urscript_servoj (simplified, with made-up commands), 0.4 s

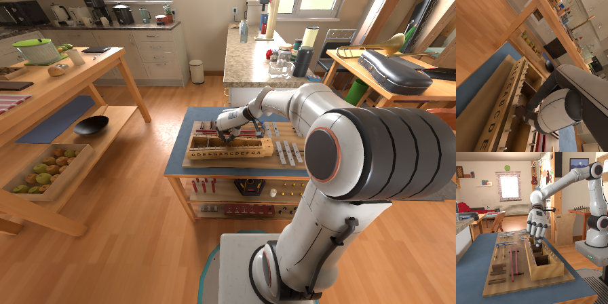R joints -2 6 111 33 65 -133, 575 164 825, 25 7 -97, 8 99 9, 0, tips 21 55 176, 23 75 178, 9 64 89, -14 61 79, -31 59 72. Torso joints 284. Base. Head 0 48. Camera 20 157 1349, 67 0 -74, 0 -100 0
servoj([-0.0267, 0.1031, 1.9369, 0.5843, 1.1390, -2.3266])
rq_move(255)
set_thumb([0.021, 0.055, 0.176])
set_index([0.023, 0.075, 0.178])
set_middle([0.009, 0.064, 0.089])
set_ring([-0.014, 0.061, 0.079])
set_little([-0.031, 0.059, 0.072])
set_torso([0.284])
set_base([0.000, 0.000, 0.0000])
set_head([0.0012, 0.8362])

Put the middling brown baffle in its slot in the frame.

servoj([-0.0267, 0.1133, 1.9515, 0.6036, 1.1198, -2.3443])
set_thumb([0.022, 0.072, 0.170])
set_index([0.026, 0.056, 0.170])
set_ring([-0.014, 0.062, 0.079])
set_base([0.000, 0.000, 0.0001])
set_head([0.0030, 0.8371])
